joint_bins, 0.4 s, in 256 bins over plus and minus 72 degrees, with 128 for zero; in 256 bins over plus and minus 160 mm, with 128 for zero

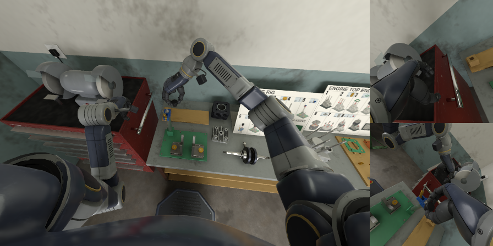R joints 0 78 -60 56 93 -86 -55, 501 100 317, 0 0 -100, -30 95 0, 21, tips 15 28 124, 23 64 125, 6 65 125, -10 43 56, -22 42 51. L joints 59 17 -41 123 10 -85 5, 464 334 257, 21 8 -97, -94 -25 -23, 56, tips 15 -12 125, 24 -82 125, 7 -83 125, -10 -40 66, -22 -39 59. Torso joints 661. Base. Camera 105 9 730, 56 6 -82, 11 -99 0

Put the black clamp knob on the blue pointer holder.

109 132 129 100 130 124 104 17 128 128 128 128 128 128 128 128 128 128 128 128 128 128 128 128 128 128 128 128 128 128 149 128 128 128 128 128 128 128 128 128 128 128 128 128 128 128 128 128 128 128
